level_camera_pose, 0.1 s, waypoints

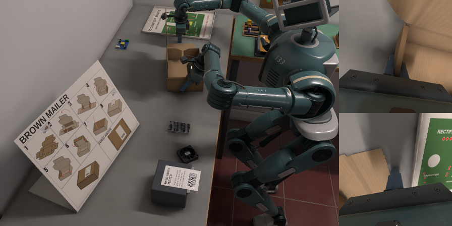R 62 931 1544, -1 99 14, -2 -14 99, 0. L 66 923 1145, -51 86 -1, -3 -1 100, 9. Base. Camera 946, 1 69 73, 100 -1 0
R516733636499599514498486599000 L516731536449586499497499600009 B500500500

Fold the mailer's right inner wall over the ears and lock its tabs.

R516734633500599511498489599000 L516734536445584498497500600006 B500499500
